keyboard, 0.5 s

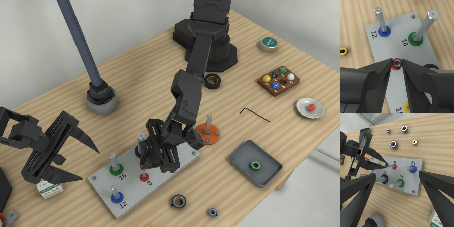R -187 590 325, 59 80 5, -54 44 -72, 66. L -67 717 391, -49 86 -15, -31 0 95, 15. Camera 807, 0 79 62, 100 0 0

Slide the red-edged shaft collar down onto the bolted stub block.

L> f11 s1 x4
